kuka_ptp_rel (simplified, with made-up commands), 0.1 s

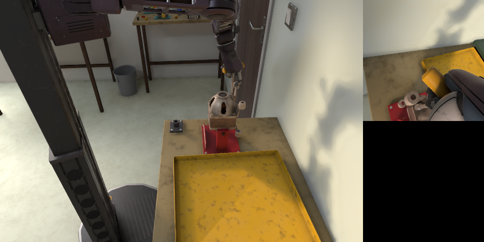R joints 84 16 -120 79 73 -67 151, 536 -54 270, 4 38 -92, 25 -90 -36, 55, tips 11 -11 103, 18 35 55, 3 80 105, -7 30 52, -16 27 51. Torso joints 902. Base. Camera 53 -822 767, 26 74 -62, 93 -36 -4

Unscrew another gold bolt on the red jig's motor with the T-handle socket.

PTP_REL {A1 0.12, A2 0.51, A3 -0.20, A4 0.75, A5 -0.70, A6 0.92, A7 -2.37}
GRIP(56.7)
